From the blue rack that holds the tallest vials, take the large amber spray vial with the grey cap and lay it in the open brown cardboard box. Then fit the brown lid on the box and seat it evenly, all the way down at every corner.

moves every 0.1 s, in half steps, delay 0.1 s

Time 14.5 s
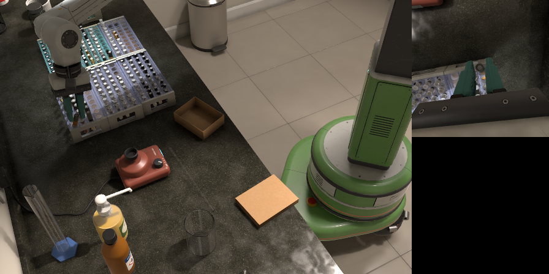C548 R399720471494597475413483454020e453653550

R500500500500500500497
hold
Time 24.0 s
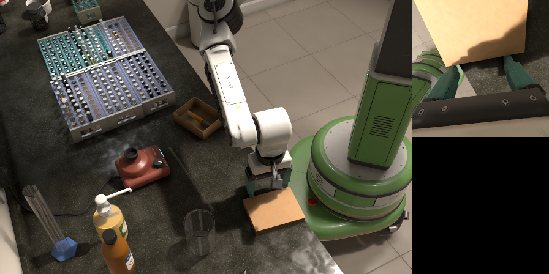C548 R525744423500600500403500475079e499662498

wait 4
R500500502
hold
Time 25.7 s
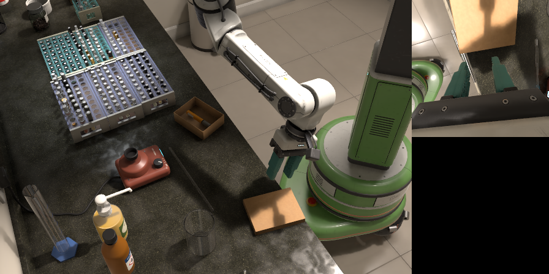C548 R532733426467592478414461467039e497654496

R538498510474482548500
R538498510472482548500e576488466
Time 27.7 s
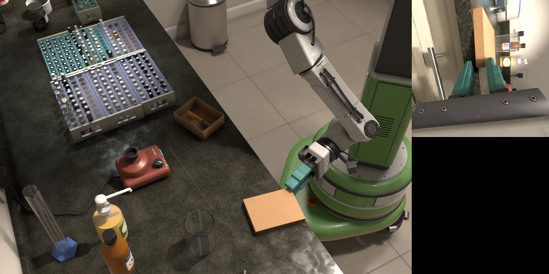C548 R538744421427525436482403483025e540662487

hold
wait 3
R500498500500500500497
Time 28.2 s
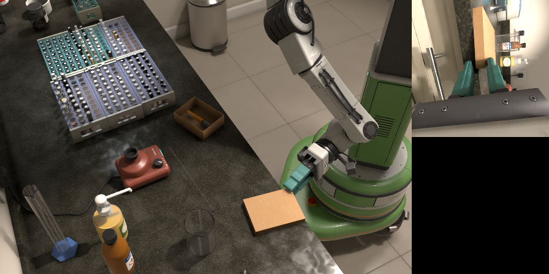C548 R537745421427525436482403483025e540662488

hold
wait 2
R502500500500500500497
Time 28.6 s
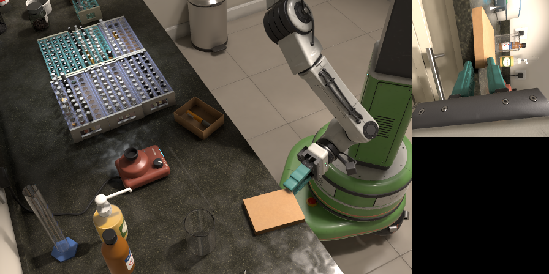C548 R537744421427525436482403483023e540662487

hold
R500500500500500500497
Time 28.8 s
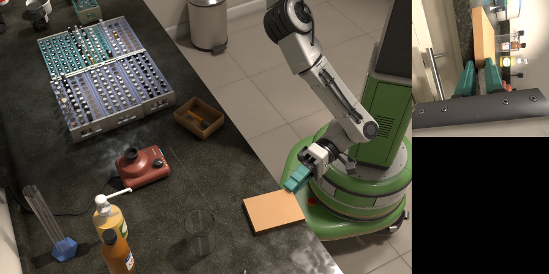C548 R537744421427525436482403483020e540662487

hold
R500502500500500500497
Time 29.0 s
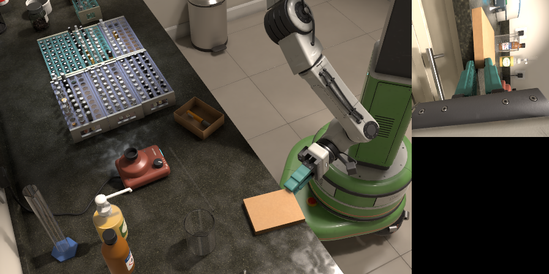C548 R537744421427524436482403483018e540662487

hold
hold
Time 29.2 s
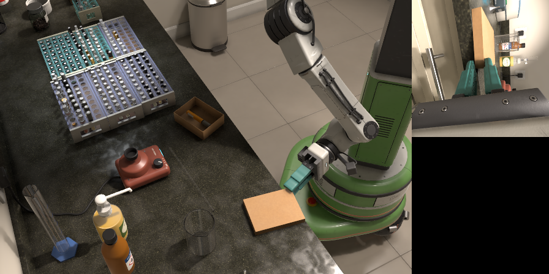C548 R537744421427524436482403484018e540662488

hold
R498484500
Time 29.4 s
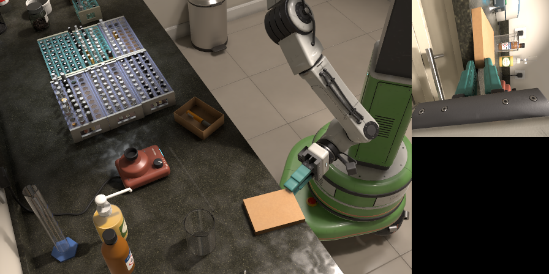C548 R537744421427524436482403484018e540662488

R498466500
R498448498
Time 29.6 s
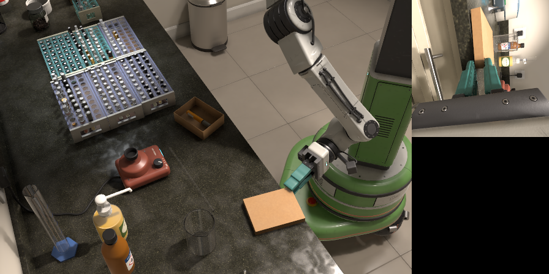C548 R537742421427524436482403484017e540662487

R500438500
R498420504500502500497
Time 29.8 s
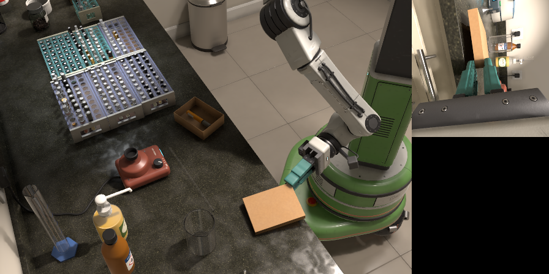C548 R537737421427524436482403484016e537657485

R492414516500506500500
R466436552502524500500e468448490
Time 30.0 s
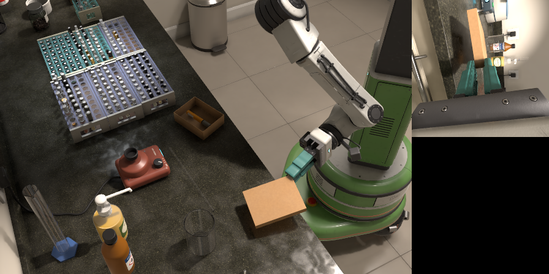C548 R537726422427525437482403484016e532647482

R441468588502542498500e474470496
R429490610502550498500e474488500
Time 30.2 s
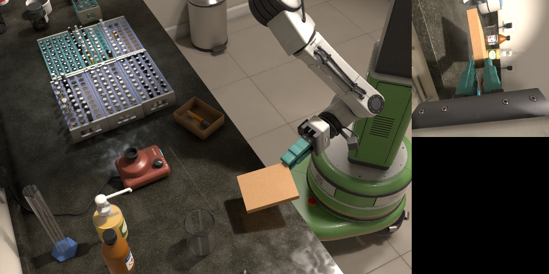C548 R533722428421525444480403485016e530644482

R425498616502554500500e468496504
R423502618504556500500e454508510
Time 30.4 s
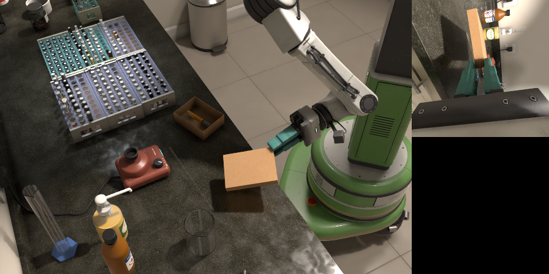C548 R525721440413527459476404488016e527642482

R423502618504556498500e442510514
R423504618502554498500e442500514
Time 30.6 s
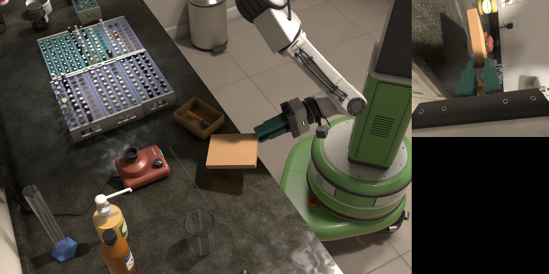C548 R515721455406528482473404493016e519643484

R425502616502554498500e444492514
R429502612502552498500e440496518
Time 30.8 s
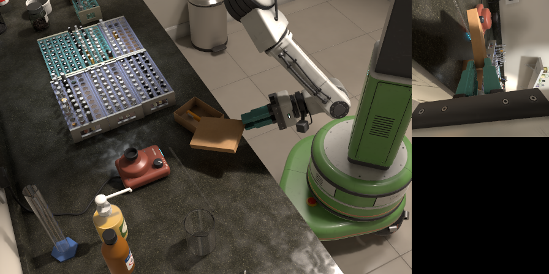C548 R509722464404528495472404496016e516642484

R433506604502550498500e434502524
R448508582502540500500
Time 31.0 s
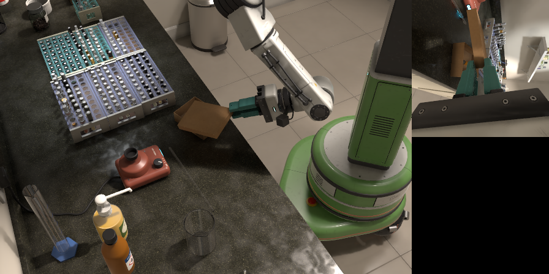C548 R502722476405529513471404500016e510641486

R466510558502528500500
R484508530502514500500
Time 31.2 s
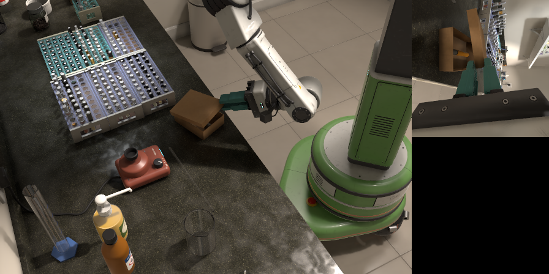C548 R497723483408529525471404504016e503642489

hold
R500500502
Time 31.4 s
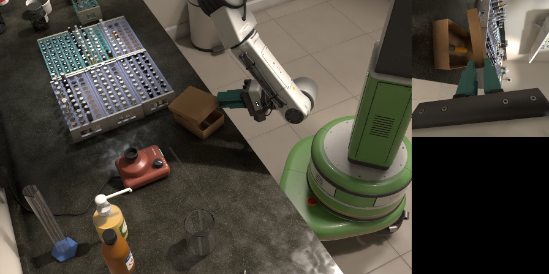C548 R496723486409529529471404504016e501643490

hold
hold
R500514498500500500496
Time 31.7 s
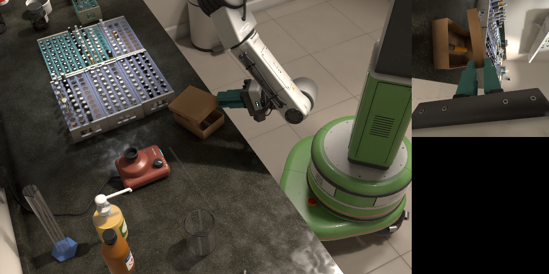C548 R496723486409529529471404504016e501643491

R502526498500500500509
R508526500
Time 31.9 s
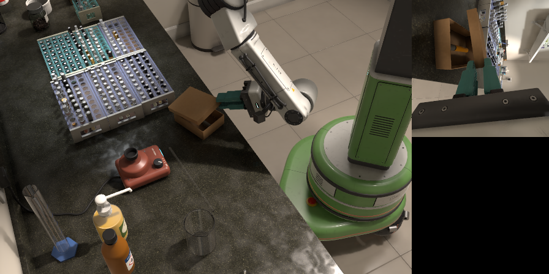C548 R496725486409529529471404504016e501644491

R512520500
R514518500
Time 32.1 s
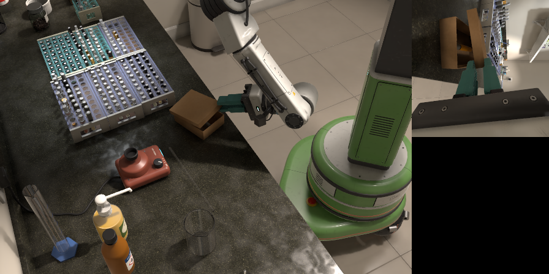C548 R497728486409529529471404504016e502646491

R512520500
R508520500
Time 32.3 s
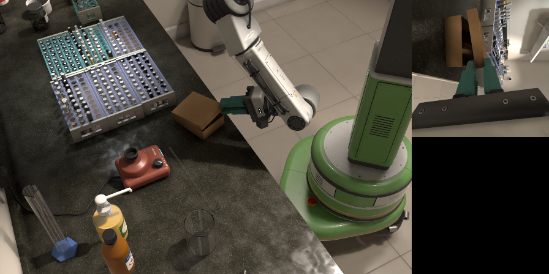C548 R498730486409529529471404504016e504648490

R506520500498500498500
R506520500
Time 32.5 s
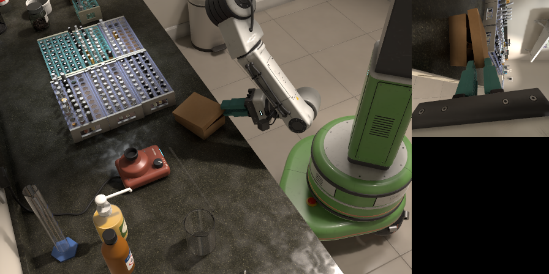C548 R499732486409529529471404504017e505650490

R506520500
R502518498
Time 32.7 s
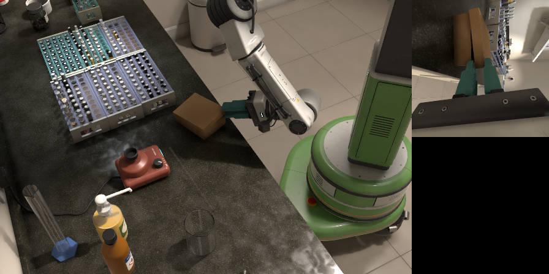C548 R499734486409529529471404505017e506651491

R500518500
R500516502500500500509
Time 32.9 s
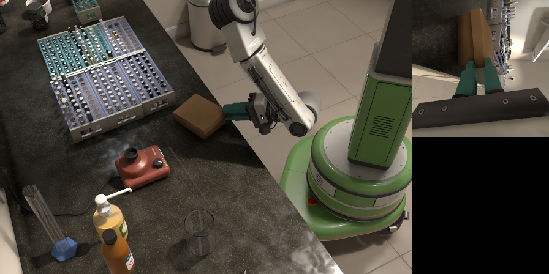C548 R500736486409529529471404505017e507654491

R500514500
R500508500500500498500
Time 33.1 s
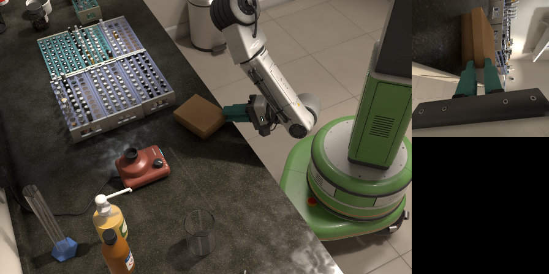C548 R500738486409529529471404505018e508655491

hold
hold
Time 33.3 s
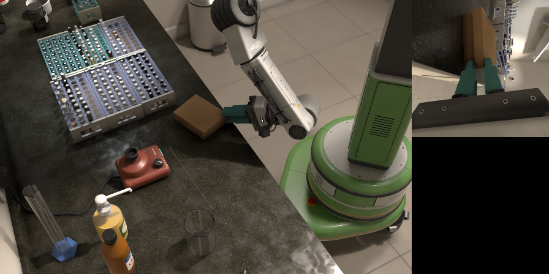C548 R500738486409529529471405505018e508655491

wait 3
R502500500500500500510
R502500500500500500507
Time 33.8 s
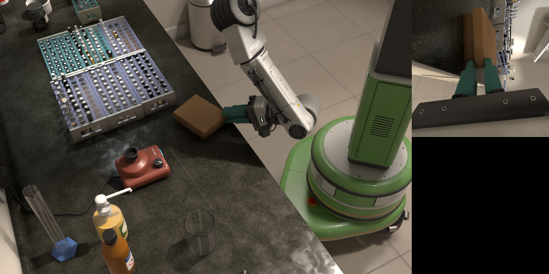C548 R500738486409530529471405505018e508655491

hold
R500500500
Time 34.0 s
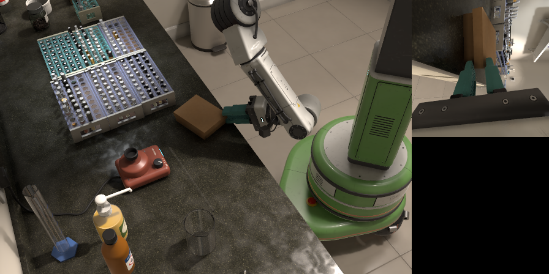C548 R500738486409529529471404505026e508655491

hold
hold
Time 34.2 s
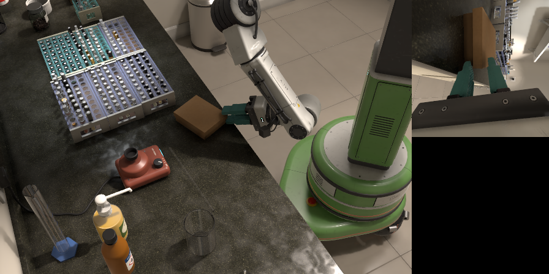C548 R500738486409530529471405505027e508655491

hold
hold
R516498496
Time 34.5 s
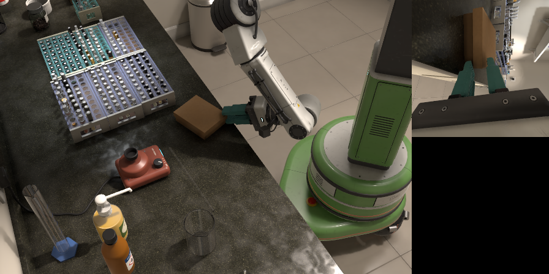C548 R500738486409530529471405505025e508655491

R530492492498500498500
R526466492492502488500
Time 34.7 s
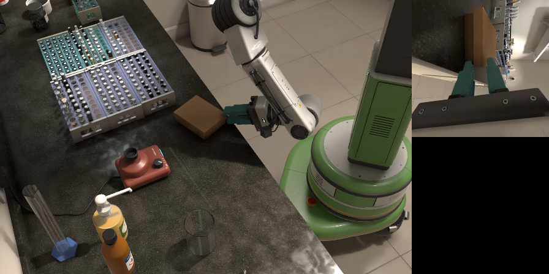C548 R502738485409530529470405505025e509655491

R506442496488502480500
R462444504490502482500
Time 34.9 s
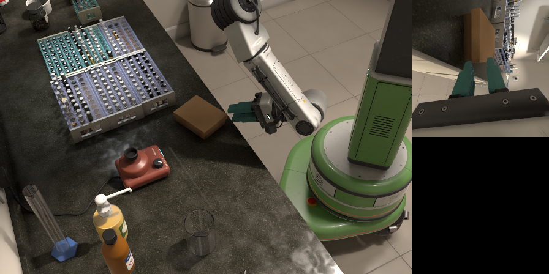C548 R504734484411536528465407508025e508653490

R426466514494502490500
R400484519498502498500
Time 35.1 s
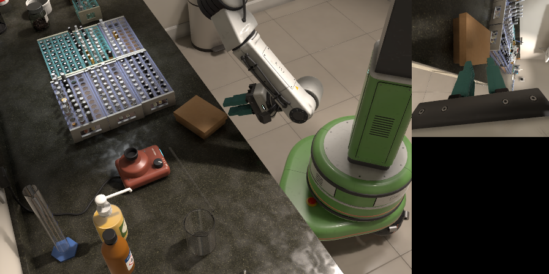C548 R497728486414542527459409512025e496642493

R400496519500500504500e438482534
R424510514e458502528
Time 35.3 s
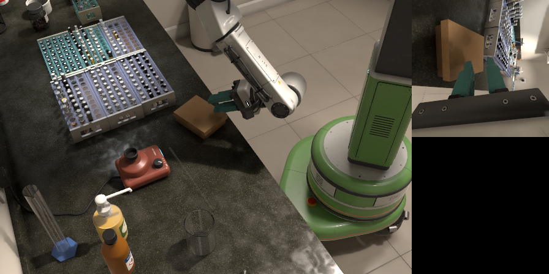C548 R486728487413542527460409512025e489640496

R456522508
R482524502
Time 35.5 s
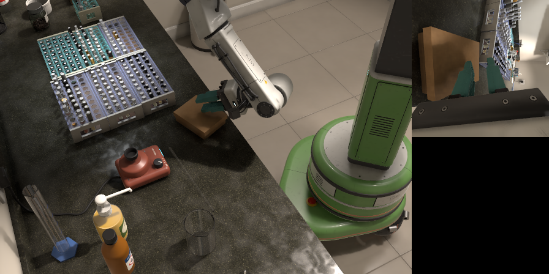C548 R481730489413541527461409512025e487641498

R496522502
hold
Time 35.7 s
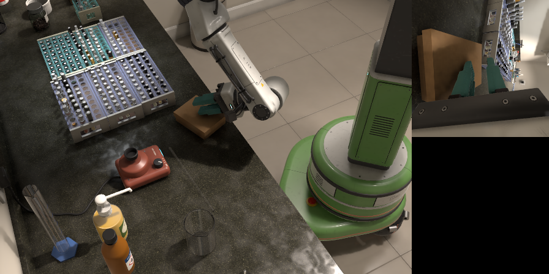C548 R480732489413541527461409512025e487642499

R502506500
hold
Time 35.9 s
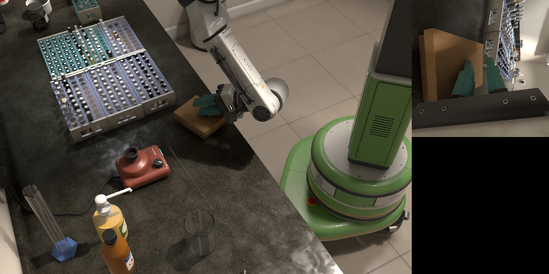C548 R480732489413540527462408512024e487643498

hold
R516490496500500498531
R532474490
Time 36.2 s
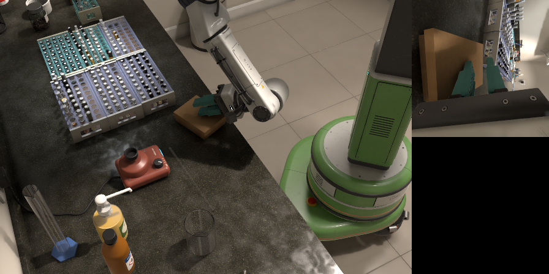C548 R480732489413540527462408512024e488643498

R554458484
R572454480
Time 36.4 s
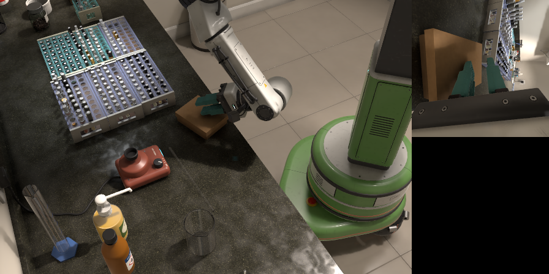C548 R483730488413541527461409512025e488642497

R586458473
R588464471
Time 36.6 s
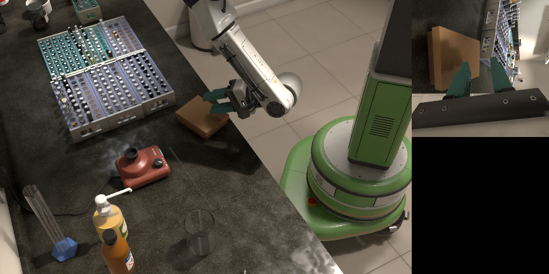C548 R490725486413541527461409512041e492640495

R572474478e554492470
R550482486
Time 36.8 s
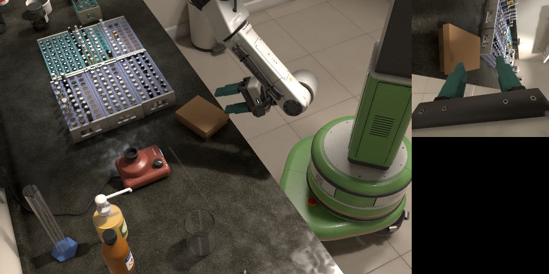C548 R500721482413541527461409512055e497639492

R526492494
R508498498
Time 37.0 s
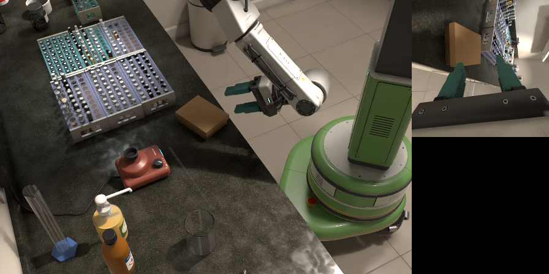C548 R505719481413541527461409512055e502638489

hold
hold
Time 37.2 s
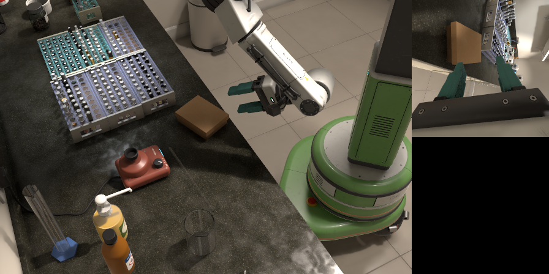C548 R506719480413541527461409512055e502638489

hold
hold
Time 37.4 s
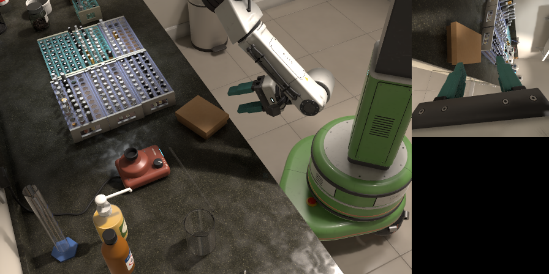C548 R506719480413541527461409512055e502638489

hold
hold
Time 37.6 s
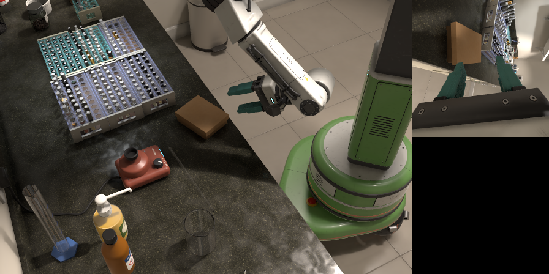C548 R506719480413541527461409512055e502638489

hold
hold
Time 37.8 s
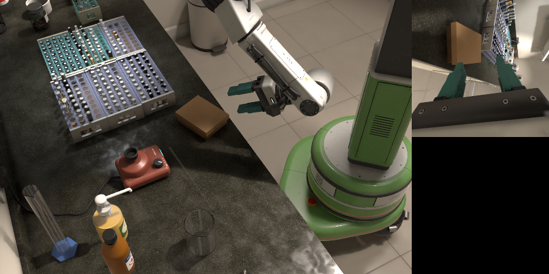C548 R506719480413541527461409512055e502638489

done
